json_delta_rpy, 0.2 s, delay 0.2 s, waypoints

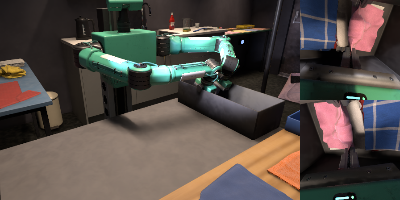R 444 245 49, -35 4 -93, 93 4 -35, 4. L 443 353 51, -34 -6 -94, -94 0 34, 3. Base. Camera 1244 -576 534, -78 49 -40, 54 84 -2

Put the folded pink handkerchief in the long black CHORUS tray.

{"right": {"position": {"x": 12.2, "y": 1.4, "z": -5.2}, "rotation": {"roll": 0.0, "pitch": -0.2, "yaw": 0.0}, "grip": 0.05}, "left": {"position": {"x": 12.2, "y": 1.2, "z": -6.4}, "rotation": {"roll": 0.0, "pitch": -0.2, "yaw": 0.0}, "grip": 0.05}, "base": {"forward": 0.1, "left": 0.0, "turn_left": 0.0}}
